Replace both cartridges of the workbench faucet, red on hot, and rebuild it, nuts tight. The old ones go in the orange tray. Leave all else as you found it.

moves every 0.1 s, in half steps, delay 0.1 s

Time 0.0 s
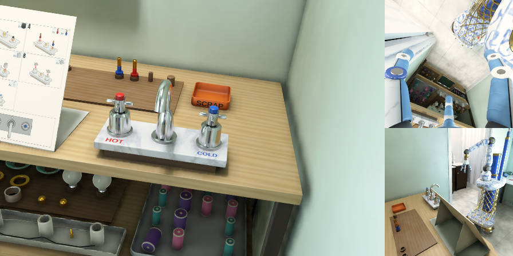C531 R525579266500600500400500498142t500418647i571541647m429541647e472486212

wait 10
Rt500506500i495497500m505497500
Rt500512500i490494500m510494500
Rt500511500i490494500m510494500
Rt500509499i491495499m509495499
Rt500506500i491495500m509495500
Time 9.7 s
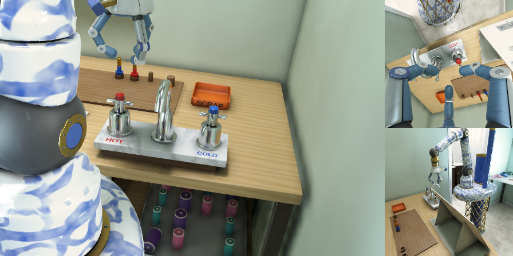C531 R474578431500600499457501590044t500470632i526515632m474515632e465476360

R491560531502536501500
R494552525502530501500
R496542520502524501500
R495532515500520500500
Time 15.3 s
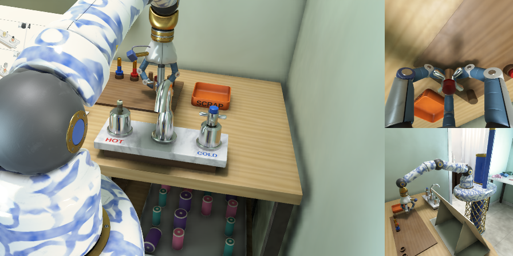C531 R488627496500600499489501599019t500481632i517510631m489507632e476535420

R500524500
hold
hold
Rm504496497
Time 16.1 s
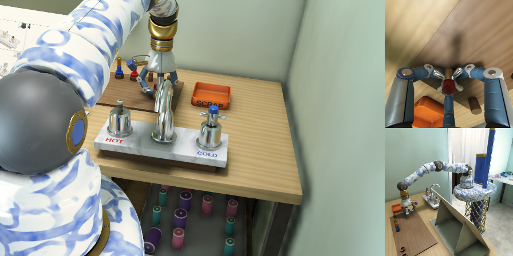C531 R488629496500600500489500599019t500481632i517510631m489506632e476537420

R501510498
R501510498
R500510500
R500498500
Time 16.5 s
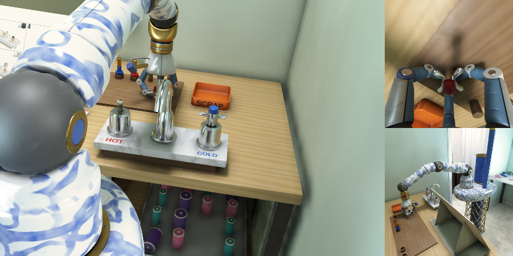C531 R488631496500600500489500599018t500481631i517510631m489506631e477538421

hold
hold
hold
hold
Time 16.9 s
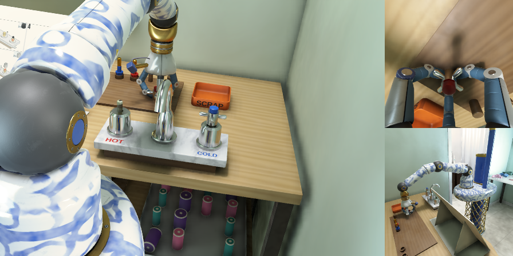C531 R488630496500600500489500599019t500481632i517510631m489506632e477538421

hold
Rt500503498i497498498m502498498
Rt500501500i499500500m501499500
R500500500t500499500i501500500m499500500
Rt500498500i501501500m499501500
Rt500498500i502501500m498501500
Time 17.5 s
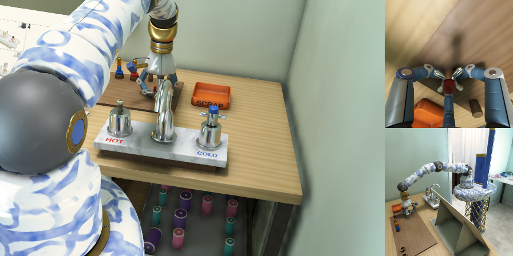C531 R488630496500600500489500599022t500479632i518511632m488507632e477538421

Rt500497500i502501500m498501500
Rt500492501i506503500m491505500
Rt500488502i508504501m487507500
Rt500488502i506503501m489507501
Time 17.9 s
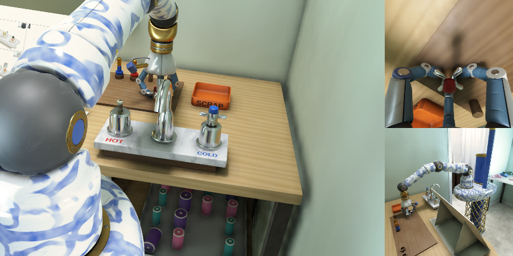C531 R488630496500600500489500599035t500473632i523514632m481511632e477538421

R502500501t500491501i502501501m493504501
R505496504
R508488507t500497500
R507464506t500502500i499499499m501500499
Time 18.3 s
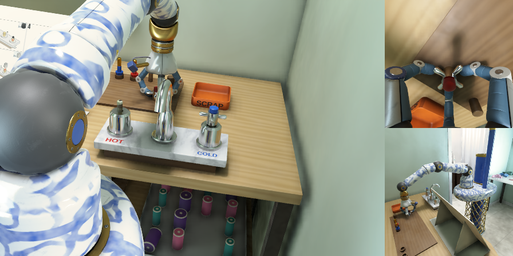C531 R489628497500600500489500599047t500464633i526515633m474515633e477539421

R503440503t500505500i497498499m503498499
R499424498t500504502i499499501m501500501
R497418491t500499505i504502505m495502505
R493430475500494500500t500495506i509505507m491505507
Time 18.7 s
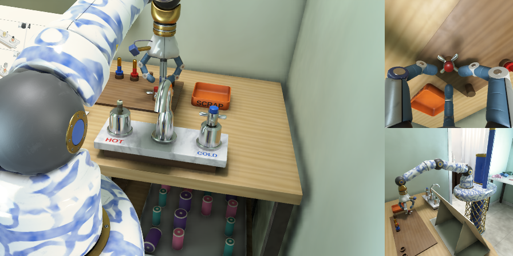C531 R488612496500600500489500599047t500467636i526515635m473515635e476530418

R487448452500488500500t500496504
R478462427498480499500t500498501
R471468408498476499500
R465472400498474501500
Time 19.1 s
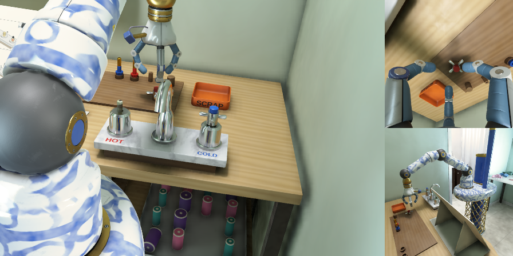C531 R483604479500600501474499597058t500464639i533519639m467519639e476509407

R466472398498472501500
R468472397498472499500t500499500
R467472396498474499500t500498501
R466472398498474501500
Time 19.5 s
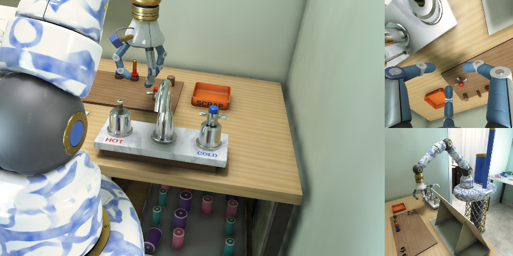C531 R477599460501600501457499591059t500463639i533519639m467519639e473492391

R469474403498474501500
R473478415498476501500
R476486426498480501500
R483506447498484501500
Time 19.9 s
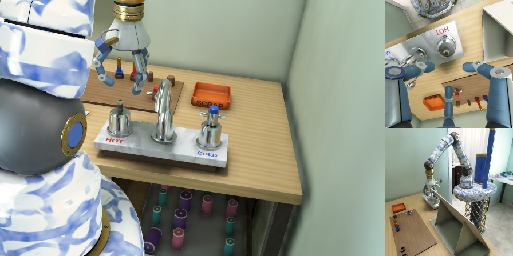C531 R471595441500600501442499582060t500462640i533519639m467519639e470482376

R488526465498490499500
R495550482498496499500
R498566493
R500566500
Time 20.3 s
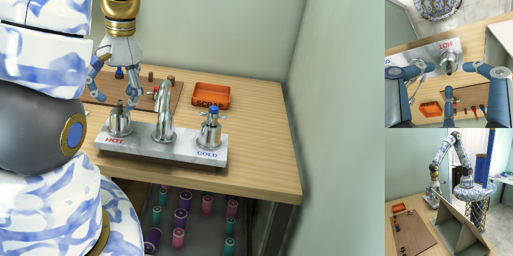C531 R470604436500600500439500579060t500462640i533519639m467519639e470484378

R500556500t500502498i498499497m503499497
R500538500t500506494i496498494m504498494
R500524500t500505494i496498494m504498494
R500512500i496498496m504498496
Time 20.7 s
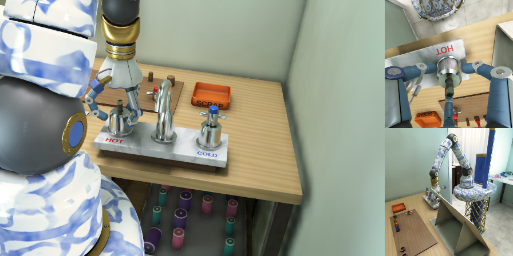C531 R470614436500600500439500579049t500467634i528517633m472516633e471487384

Ri496497499m504497499
Rt500501499i496497500m504497500
Rt500502499i495497500m504497500
Rt500503500i500500499m505498500
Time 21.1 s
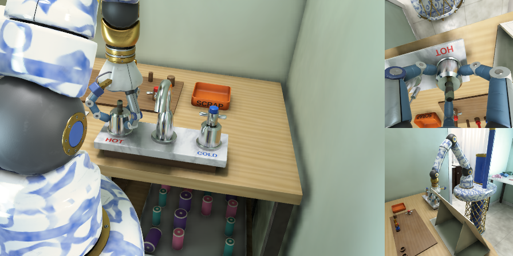C531 R469614436500600500439500579043t500469633i526515633m476514633e471488385

Rt500504500m500500499
hold
Rt500501500i494497498m505497498
Rt500503498i489494495m510494495
Rt500506497i486492493m513493493
R500498500i487493494m512494494
R500488500i488494494
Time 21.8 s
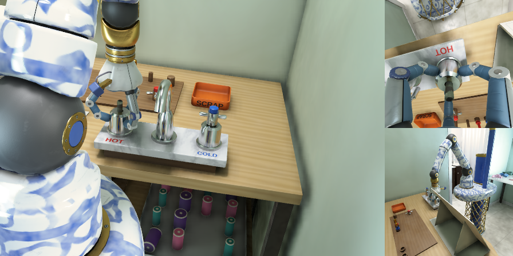C531 R469614436500600500439500579040t500471633i525514632m477513632e471488385

R500472500
R501448498
R501428498t500505498i490495496m510496496
R500420500t500506497i489494495m511495495
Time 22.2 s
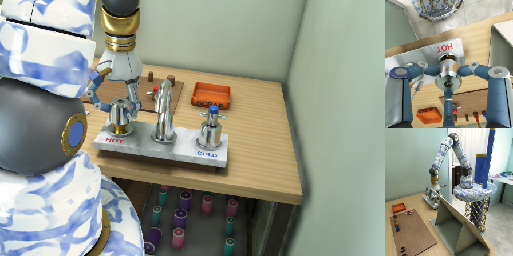C531 R470601436500600500439500579040t500471633i525514632m477512632e470483378

R501424502
R507440512500496500500i488494494m512495494
R511460524500492500500
R524482545498486499500
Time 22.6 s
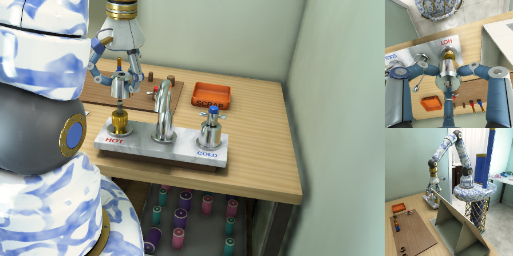C531 R471591438500600501436500577040t500471633i525514632m477512632e469481372

R533502562498480499500
R540518577499474502500
R540530581502472501500
R540546575502474501500
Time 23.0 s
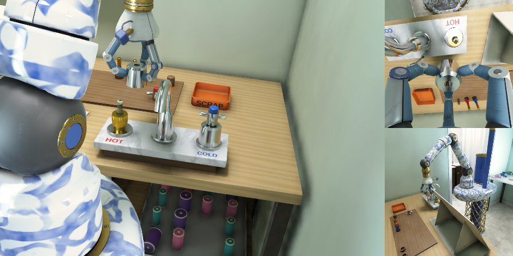C531 R480595456500600499422500563040t500471633i525514632m477512632e475488385

R536562567502478499500
R529576555502484499500
R521586542502488499500
R511586524502492501500
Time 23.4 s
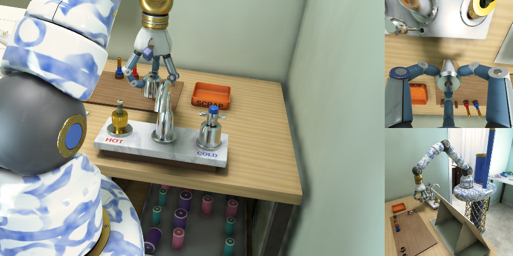C531 R485609466500600499416500554040t500471633i525514632m477512632e481501398

R503580509
R502566501502500499500
R500552500
R498534499
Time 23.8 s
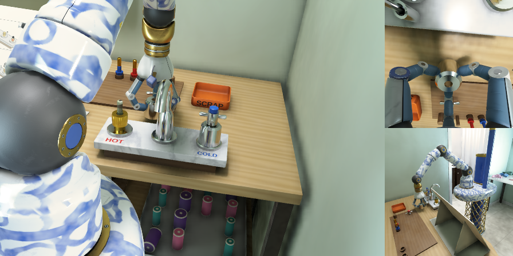C531 R486624467500600500415500553040t500471633i525514632m477512632e483509405

R498522499t500505497i491496496m509497496
Rt500502499i497499499m503499499
R501502498t500499500i501500500m499500500
Rt500499500i501500500m499500500
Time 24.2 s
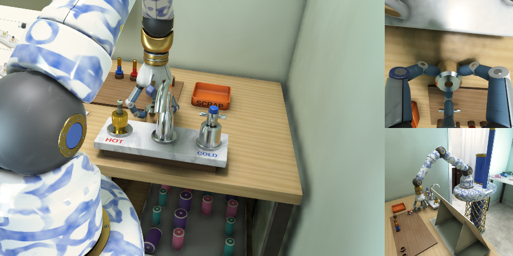C531 R486627467500600500415500553043t500469633i526514633m476513633e483510406

Rt500498500i501501500m499501500
Rt500498500i501501499m498501499
Rt500495503i504503503m494504503
Rt500494507i507504507m492505507
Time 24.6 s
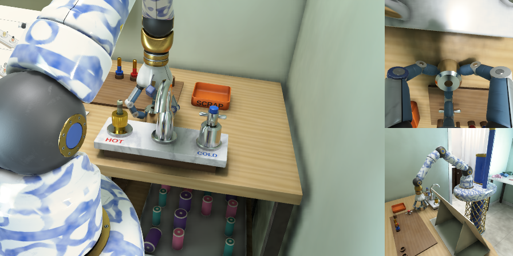C531 R486627467500600500415500553050t500466634i529516634m472515634e483510406

Rt500496505i505503506
hold
R500496500t500500501i500501501
R500484500
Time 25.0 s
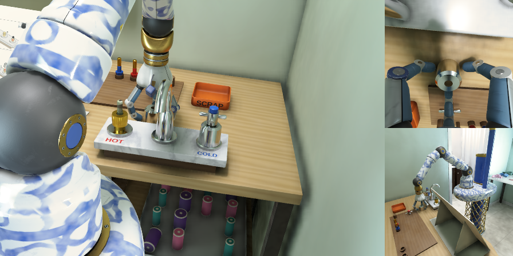C531 R486627467500600500415500553059t500463639i533519639m467519640e483510406

R500468500
R498446499t500499500
R496434499
R493442496500502500500
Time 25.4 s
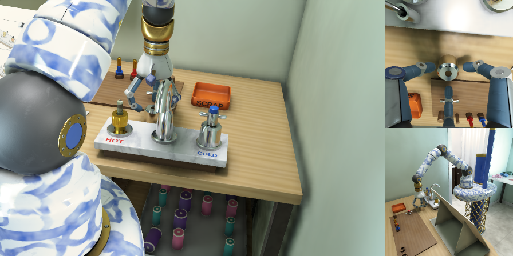C531 R485615467500600500415500553060t500462639i533519639m467519640e482505402

R485452493500512500500t500503497i497498495m504498495
R474454490500530500500t500505494i496497494m505498494
R463452483498546501500i496497494m504498494
R455452476498556501500i497498497m503499497
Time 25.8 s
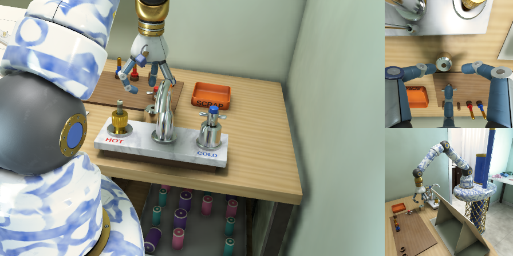C531 R479605464500600500432500573049t500467634i528516633m472516633e477498397

R456456472500556500500t500501499
R465468471500548500500t500501499
R476476468498546501500t500501501i498499499m502499499
R484482464498554501500t500504501i492496497m508495497
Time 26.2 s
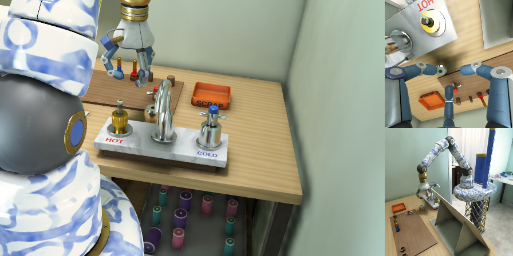C531 R472598457500600500464500593046t500468634i526515632m474515632e470491390

R487484459500562500500t500501500i500501500m500499500
R490486451500566500500t500500499i502501501m498501501
R493490446498566501500
R496492444498568501500
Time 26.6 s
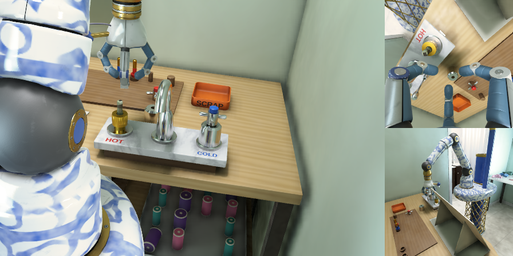C531 R470596446500600500512500599045t500469633i526515632m474515633e465485382

R497494447500566500500
R497500455498560499500
R498508466498556501500
R498514479498556501500
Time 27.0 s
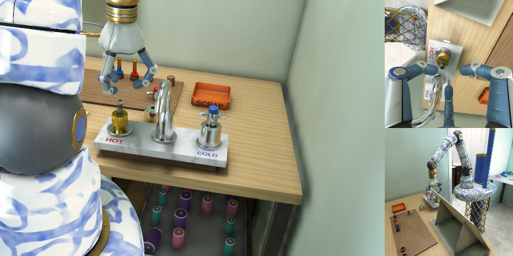C531 R470596438500600500550500587046t500469633i527515633m473515633e463482375

R500516485500558500500
R500522492500562500500
R500528494500566500500
R499534498500568500500
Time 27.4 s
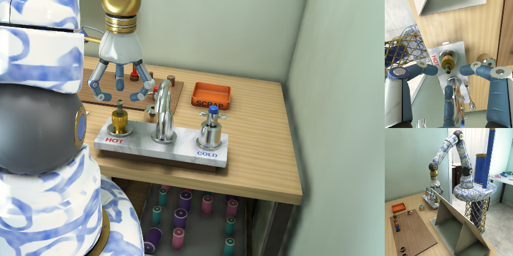C531 R470602436500600500587500549046t500469633i527515633m473515633e461482377

R500534500500566500500
R500532500500562500500
R500530500500552500500
R501532498500534500500
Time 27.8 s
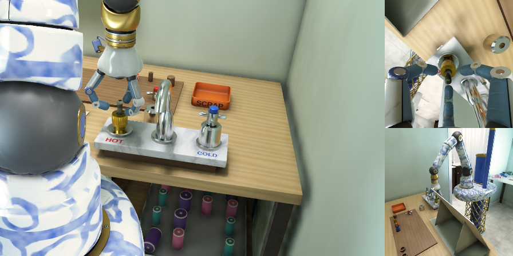C531 R469609436500600500600500509046t500469633i527515633m473515633e458485382

R500532500500516500500
R500528500
R500518500500512500500
R500508500500546500500
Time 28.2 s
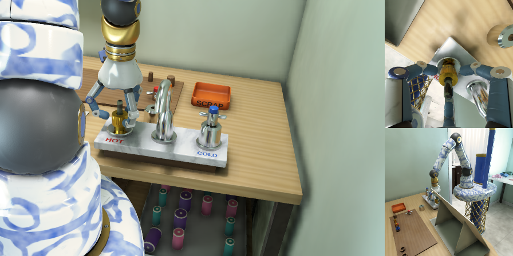C531 R470614436500600500600500497046t500469633i527515633m473515633e458487386

R500502500500578500500
R500500500500592500500
R500500500500594500500
R500500500500594500500
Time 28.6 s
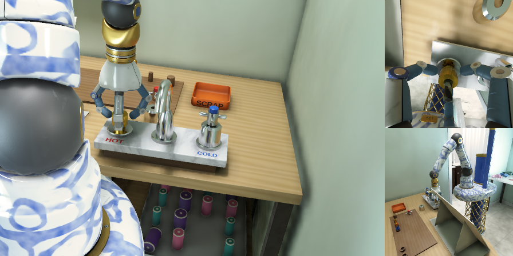C531 R470614436500600500576500435046t500469633i527515633m473515633e453488387

R498500499500594500500
R500500500500594500500e479504502
R500500500498596499500t500503500i497498500m504498500
R500500500498596499500t500504500i496498500
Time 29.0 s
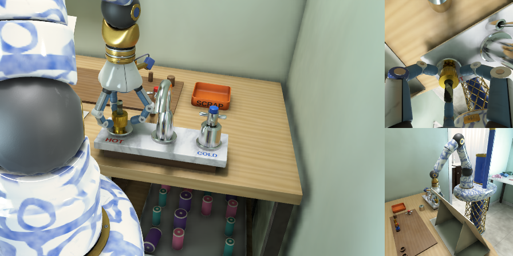C531 R470614436500600500515500401043t500470633i526515633m475515633e447489387

R500500500500582500500i496498500m505497500
R500498500500546500500t500506500i496498500m504497500
Ri496498500m504497500
R500500500t500504500i496497500m505497500
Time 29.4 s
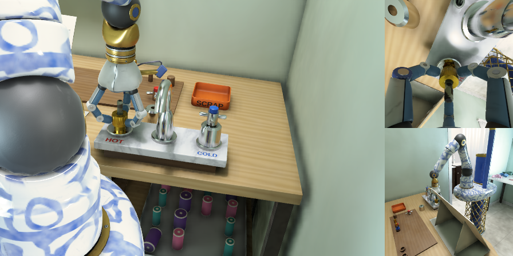C531 R469614436500600500485500401032t500476633i521512633m479512633e444490388

R500500500500500500500t500503500i496497500m500500499
Rt500502498i495497497m505497497
Rt500507495i488494492m513493492
Rt500509494i486493490m515491490
Rt500508495m514492491
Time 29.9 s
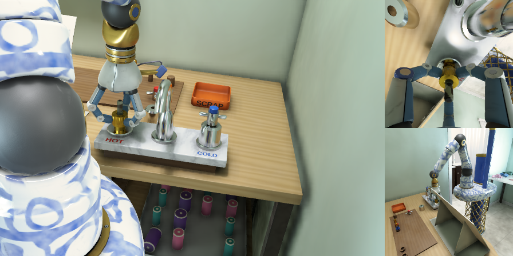C531 R469614436500600500485500401029t500478632i519511632m480511632e444490388

R500498500500492500500i487493492
R500498500500470500500
R500498500500450500500m514493491
R500498500500442500500t500510494i486491490m517493489
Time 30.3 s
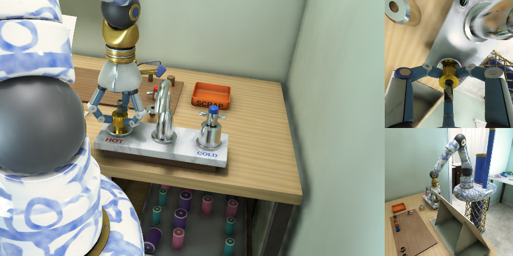C531 R469614436500600500505500400028t500478632i518512632m479509632e446490388

R500498500500436500500t500508495i489490492m516495491
R500498500502420501500t500509495i488488491m518495490
R500498500502404501500t500510494i487487489m519495489
R502498501500396500500t500507496i490489492m515497492
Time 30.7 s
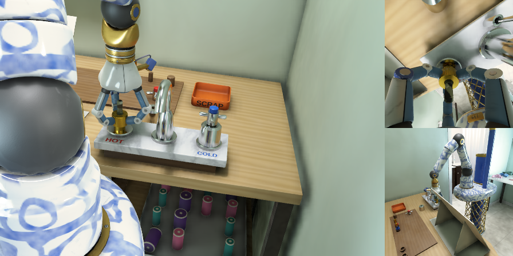C531 R469614436500600500559500419028t500478632i518513632m480508632e450489387

R502498501500396500500t500509495i489488491m517496491
R502498501500396500500t500510494i487487489m519495489
R502498501500396500500t500512493i485486487m520494487
R502498501502396501500
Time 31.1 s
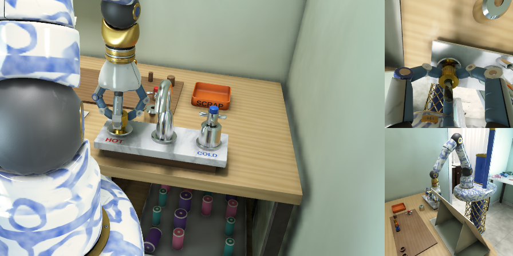C531 R469614436500600499597500475028t500478632i518512632m480509632e456488386

R500498500502396501500
R499498502500396500500m520495487
R499498502500396500500
R500498500500398500500
